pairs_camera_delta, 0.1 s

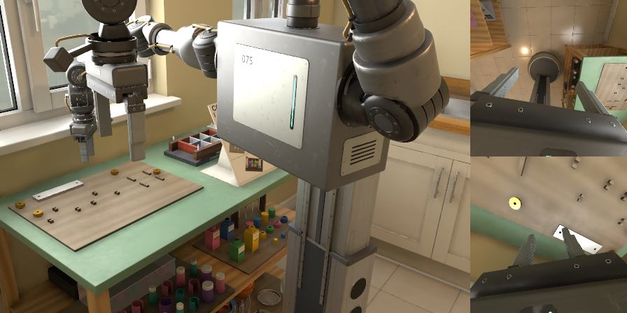R -493 -4 1501, -2 92 39, 0 39 -92, 50. L -175 -26 680, -2 92 39, -60 -32 73, 110. Base. Camera 693, 2 -92 -38

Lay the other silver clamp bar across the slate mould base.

R: position x=+0 y=+0 z=+2 rotation rx=-0.1 ry=+0.0 rz=+0.1 | L: position x=-1 y=-1 z=+2 rotation rx=-0.1 ry=+0.0 rz=+0.0 | base forward=+0 left=+0 turn_left=+1.4
